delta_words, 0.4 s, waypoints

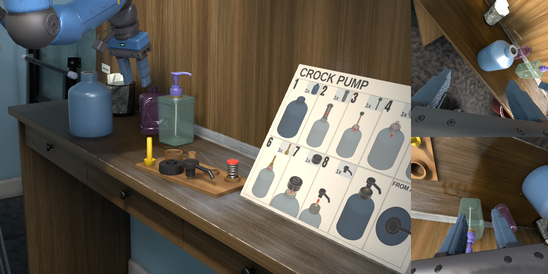R -169 300 1601, 16 95 29, -87 0 49, 42. L -520 219 1678, 49 76 42, 87 -39 -30, 94. Base. Camera 483, 0 27 96, 100 -1 0

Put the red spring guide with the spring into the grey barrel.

R right 96 down 25 near 109 cw 17 L right 0 B500500500
